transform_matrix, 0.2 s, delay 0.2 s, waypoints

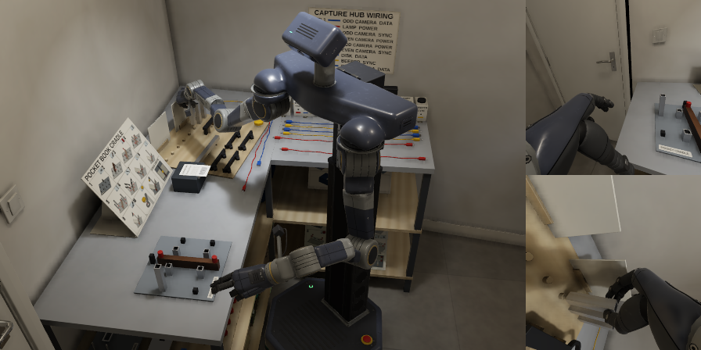R 52 -927 141, -55 -39 -74, 58 -82 1, 15, tips 15 31 124, 24 61 125, 7 61 125, -9 40 59, -21 41 54. L 502 174 198, 15 -57 -80, -95 15 -28, 96, tips 15 12 123, 23 -106 124, 6 -106 125, -10 -40 66, -21 -39 60. Base. Camera 925 1011 1260, -44 -67 -60, -82 57 -5
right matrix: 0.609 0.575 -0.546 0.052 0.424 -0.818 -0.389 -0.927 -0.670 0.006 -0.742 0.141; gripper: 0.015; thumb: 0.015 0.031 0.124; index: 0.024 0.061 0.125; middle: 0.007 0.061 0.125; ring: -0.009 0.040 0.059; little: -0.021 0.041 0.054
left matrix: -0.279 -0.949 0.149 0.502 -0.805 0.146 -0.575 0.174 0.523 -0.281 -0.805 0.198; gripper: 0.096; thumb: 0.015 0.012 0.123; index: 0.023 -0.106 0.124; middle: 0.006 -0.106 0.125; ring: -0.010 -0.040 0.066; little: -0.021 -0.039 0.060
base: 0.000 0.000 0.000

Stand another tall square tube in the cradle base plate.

right matrix: 0.609 0.575 -0.546 0.056 0.423 -0.818 -0.389 -0.919 -0.670 0.006 -0.742 0.144; gripper: 0.000; thumb: 0.016 0.047 0.119; index: 0.023 0.053 0.122; middle: 0.006 0.053 0.122; ring: -0.010 0.041 0.057; little: -0.021 0.041 0.051
left matrix: -0.279 -0.948 0.150 0.502 -0.805 0.146 -0.575 0.174 0.524 -0.281 -0.804 0.198; ring: -0.010 -0.041 0.066; little: -0.021 -0.039 0.061
